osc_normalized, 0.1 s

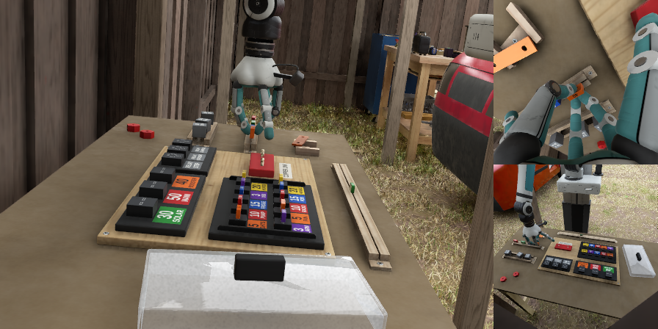R 556 -167 908, 1 0 -100, 100 -5 1, 5, tips 0 -11 146, 110 -36 131, 6 8 146, -6 8 146, -110 -36 131. Base. Camera 592 1028 1153, -3 -96 -26, -100 0 8

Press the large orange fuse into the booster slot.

[0.009, 0.020, 0.080, 0.000, 0.000, 0.000, 0.71, 0.000, 0.000, 0.000, -0.009, 0.004, 0.009, 0.000, 0.000, 0.000, 0.000, 0.000, 0.000, 0.008, 0.002, 0.007, 0.000, 0.000, 0.000]
